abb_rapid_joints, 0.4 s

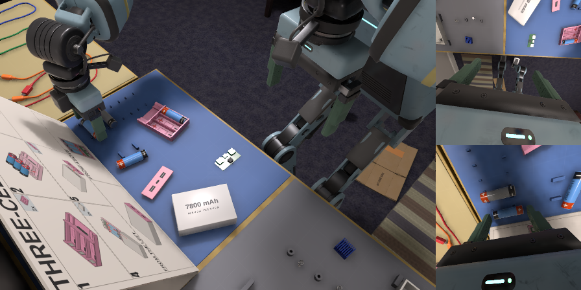R joints 124 23 -99 56 -84 83 -158, 668 -212 27, 0 0 -100, -18 98 0, 76. L joints 149 33 -88 111 117 -97 80, 417 114 241, 0 0 -100, 0 -100 0, 110. Torso joints 333. Camera 731 326 595, -37 -48 -80, -82 57 4
T_ROB_R: MoveAbsJ [123.6,22.6,-99.5,55.8,-83.6,83.4,-157.6], vmax, fine, tool0;
T_ROB_R: g_MoveTo 75.8;
T_ROB_L: MoveAbsJ [148.7,33.1,-87.6,111.2,117.1,-97.3,80.4], vmax, fine, tool0;
T_ROB_L: g_MoveTo 110.0;
Set_torso [332.9];

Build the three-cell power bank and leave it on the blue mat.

T_ROB_R: MoveAbsJ [123.7,22.8,-99.5,56.3,-83.8,83.1,-157.2], vmax, fine, tool0;
T_ROB_R: g_MoveTo 35.8;
